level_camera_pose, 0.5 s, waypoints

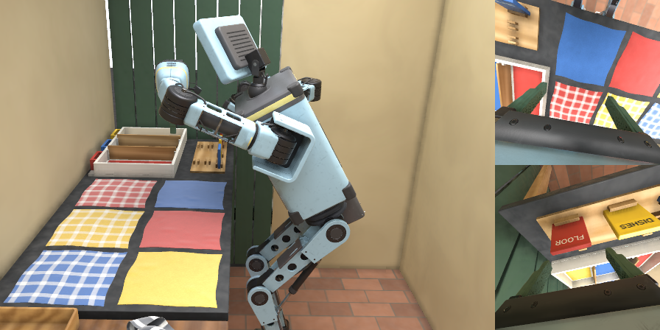R -108 641 2188, -53 85 -3, 1 -2 -100, 101. L -254 503 1679, 0 100 0, 2 0 -100, 110. Base. Camera 1569, 1 36 93, 100 -3 0
R473660797447585497501498400101 L436626670500600500502500400110 B500500500

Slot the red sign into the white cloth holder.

R473672799446584499501500400101
